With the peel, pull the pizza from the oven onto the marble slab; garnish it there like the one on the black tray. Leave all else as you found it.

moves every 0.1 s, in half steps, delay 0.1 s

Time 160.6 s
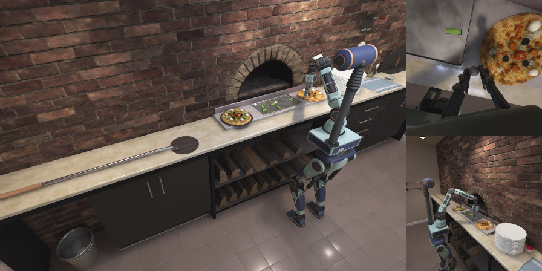C537 R728733710499600500560500580026e699640632

R602506530e537522554
R595524528500500500500e536526556
R580542524
R552552516
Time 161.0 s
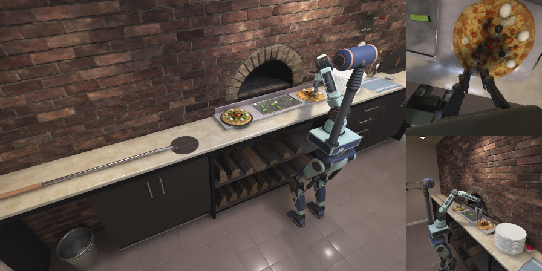C537 R749736716499600499560501580026e707646644

R524548507
R506530501
R500512500502500498507
hold
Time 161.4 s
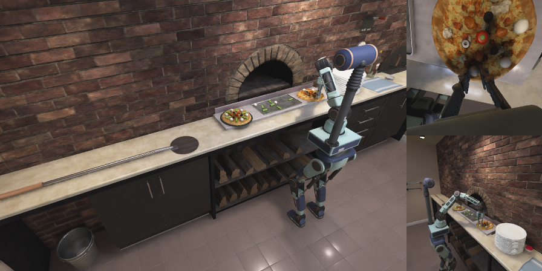C537 R754745717499600500560501580027e709649647

hold
hold
hold
hold
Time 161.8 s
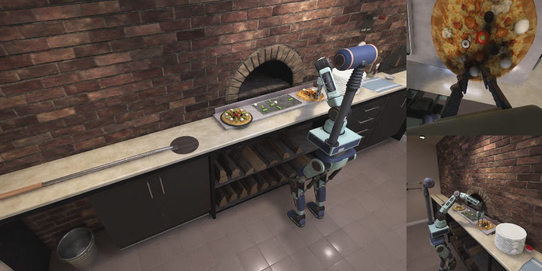C537 R754745717500600500560500580034e708648647

R496482501
R490464500500502500505
R469450496500508500500
R443450493500518500500
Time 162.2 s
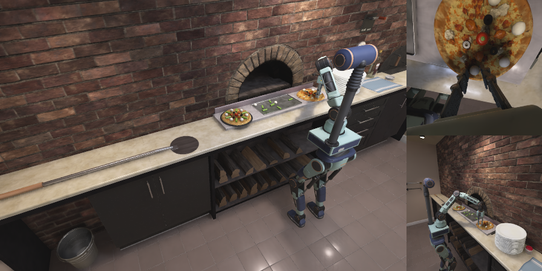C537 R753740717500600500561500579037e707646644

R420464490500524500500e458488466
R406484489500526500500e449496468
R400494490498528500500
R398498488498530500500
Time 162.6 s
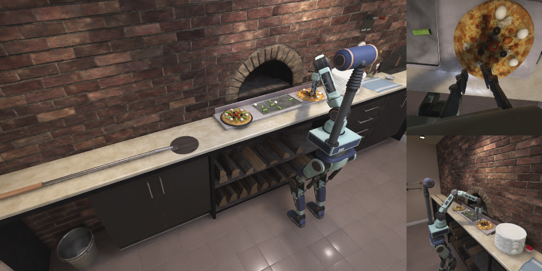C537 R734733716500600501575499567039e697644636

R400500488500532500500
R398500488500532500500e451506469
R398500488500532500500e450510473
R400502490500534500500e454512475
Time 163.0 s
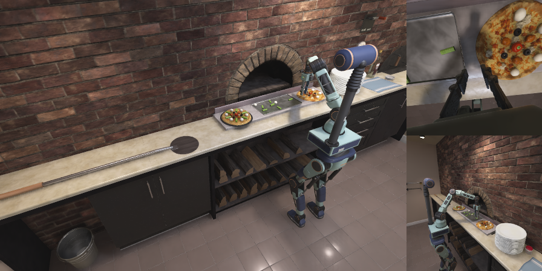C537 R712733713501600500588500547039e687645629

R400502490500534502500e456514476
R400500488500532502500e456518476
R400500488500532500500
R400500488500532500500
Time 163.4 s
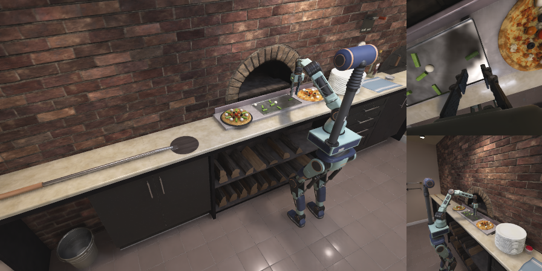C537 R690733711500600500597500523039e677649624

R400502488500530502500
R398502490500530502500
R402510489500528502500e459532490
R410520490500524500500
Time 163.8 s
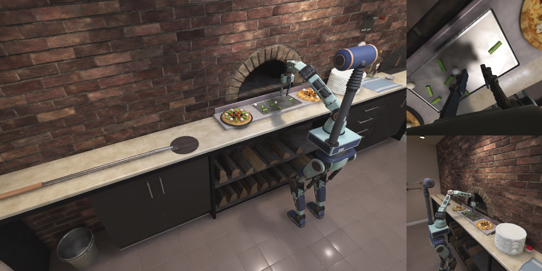C537 R668733708500600500600500500039e669654620

R437528492500518500500
R467532497500512502500
R490522500500506502500
R496508499
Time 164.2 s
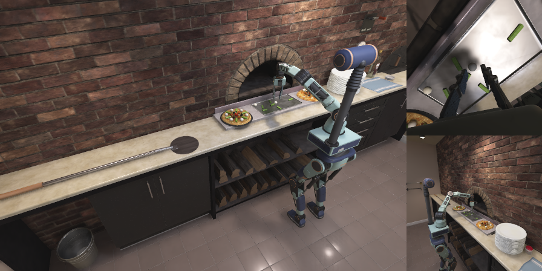C537 R656739707501600500599499488039e664659620

hold
hold
R500516500500500500496
R498534500
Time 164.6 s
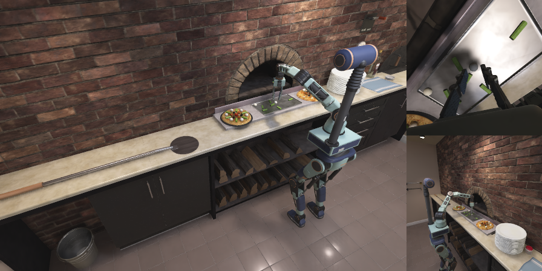C537 R655740707500600500599500488039e664659620

R498540500
R500534500
R502520500
hold
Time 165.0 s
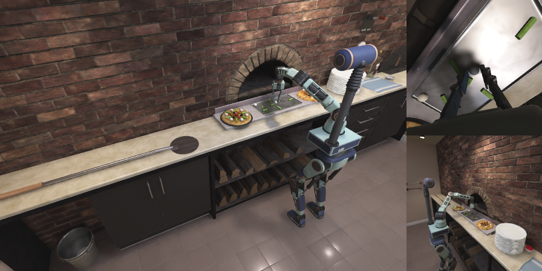C537 R655748707500600500599500488035e663661621

hold
R498500500500500502490
hold
R500500500500500500500
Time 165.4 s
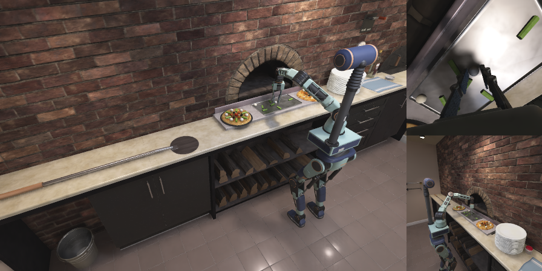C537 R655748707500600500599500488032e663661621

hold
hold
hold
R502480502
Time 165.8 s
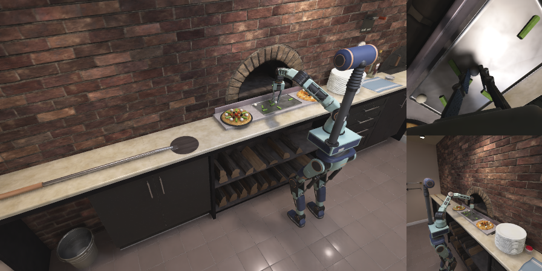C537 R655748707500600500599500488026e663661621

R509458502e507490496
R530438506e516480497
R551434508
R580450514
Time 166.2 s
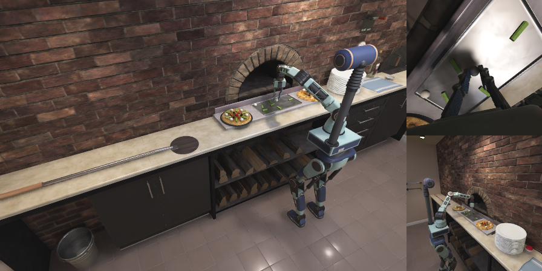C537 R660738708500600500599500488026e667656620

R600476519
R608492519e531484522
R608498519e528488525
R608500519e530490529
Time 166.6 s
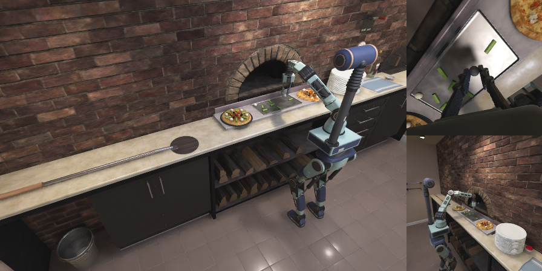C537 R681733711499600500599501488026e674652625

R610500520e535492532
R610500519e537494533
R608500519e538496537
R608502519e539500539
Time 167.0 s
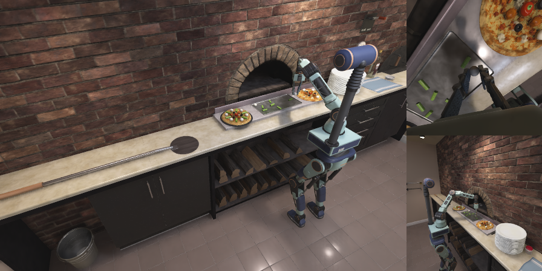C537 R705733715499600500599501488026e682650633

R606506519e539504541
R599522517e535510544
R587542515
R553552510
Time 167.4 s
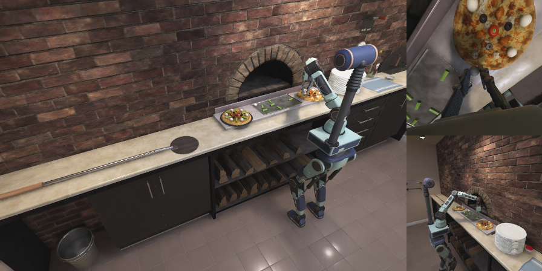C537 R728737719499600500599501488026e691652642

R525548503
R506530501
R500512500500500500507
hold
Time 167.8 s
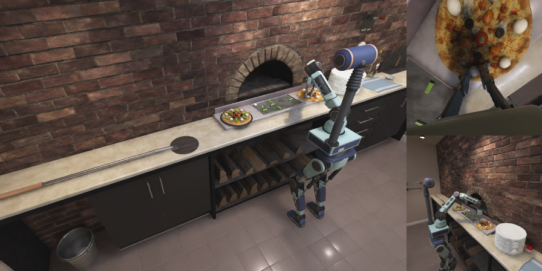C537 R733745720500600500599500488026e692654645

hold
hold
hold
hold
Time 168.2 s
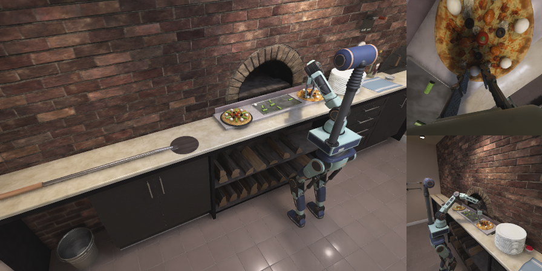C537 R733745720500600500599500488033e692654645

R498482500
R489462498500498500505
R466448495500490500500e489482474
R441448490500480498500e480480463
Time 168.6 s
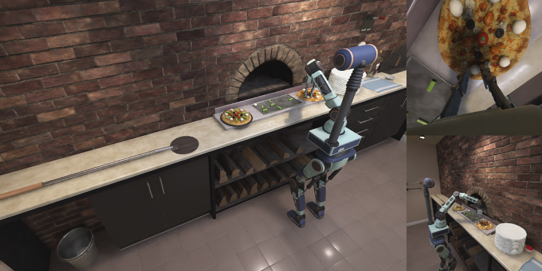C537 R731740720499600500599501489038e691652642

R416464487502474498500e473482457
R401482483500470500500e470486455
R396496482500468500500e469490459
R397500484500468500500e472492463
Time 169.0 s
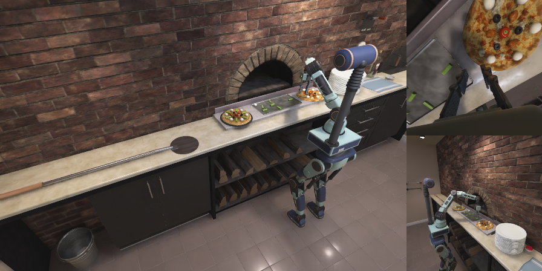C537 R712733717500600501600500510038e684648632

R398502482500468500500e475496466
R396500482500466502500e475498468
R397500484500466502500
R397500484500464500500
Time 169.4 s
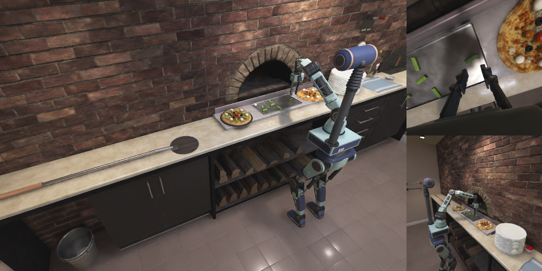C537 R690733713500600501594499534038e679648625

R396500482500464500500
R396500482500464502500
R396500482500464502500e474512485
R397502484500464500500e471518488
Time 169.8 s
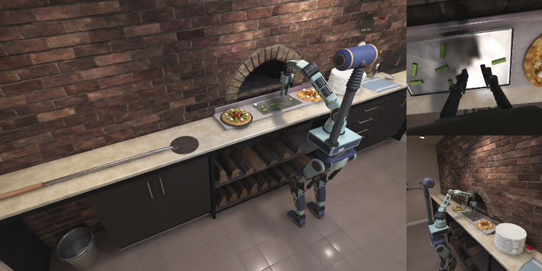C537 R667733709500600502581499559038e674649621

R396502482502466500500e476518491
R398500482500466502500e478518494
R398500482500466502500e478524500
R397502484500466502500e476528505
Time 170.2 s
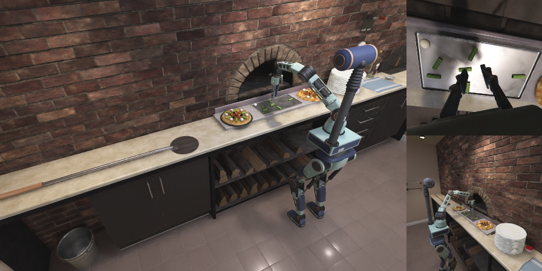C537 R644733706500600502563498578038e669654620

R397502484500468500500
R399502484500470502500
R401510483500472502500
R409516484500474502500
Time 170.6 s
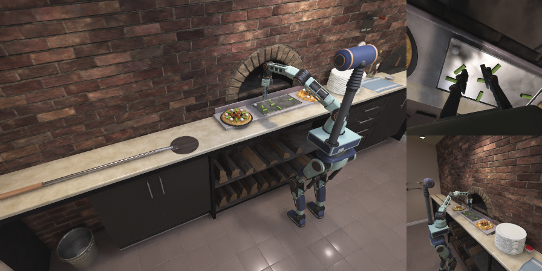C537 R622733702499600503542498591038e663663624

R434528489500480502500
R462532495500486502500
R485522499
R496508499500498502500
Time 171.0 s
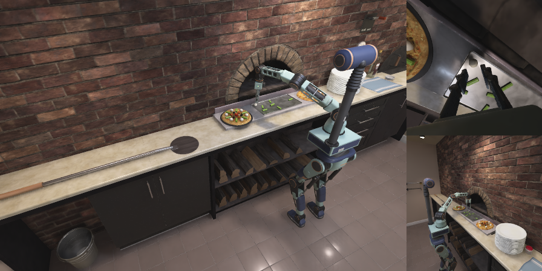C537 R609739700499600503529498596038e660669626

hold
hold
R498516502502500502500
R497532505507500503500
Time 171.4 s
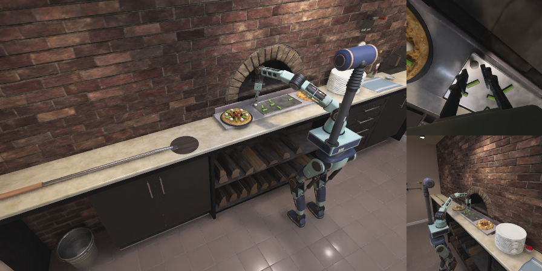C537 R609740700498600503529497596038e660668625

R496536503e486506482
R498528500
R500516498498500498500
R496502493495500497500
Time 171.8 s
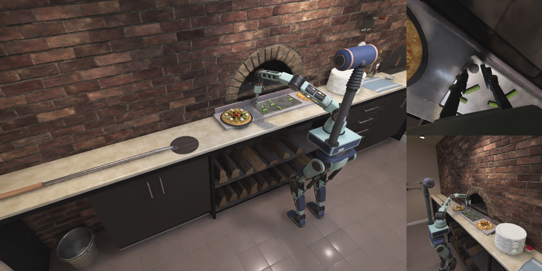C537 R609747701498600506529495596038e658670623

R497502495496500499500
R497508496
R500510498
R500510500
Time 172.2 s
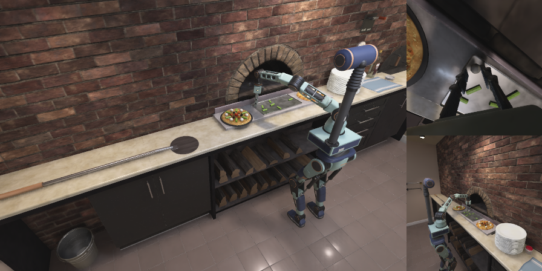C537 R608747700498600503529497596038e658671624

hold
R500508502500500498486
hold
R500508500
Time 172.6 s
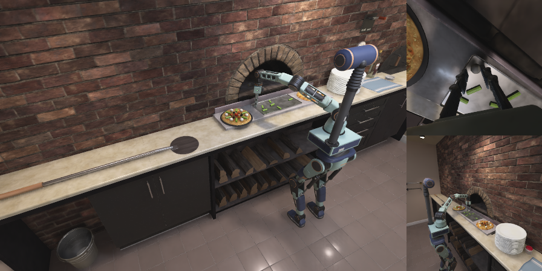C537 R608747700498600503529498596036e658671625

hold
hold
hold
R503490505
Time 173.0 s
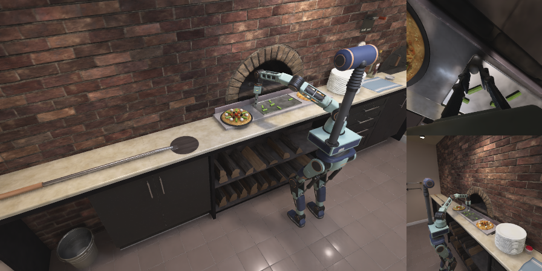C537 R608747699498600503528498596026e658671625

R510468508
R527442513
R548430517
R572450524
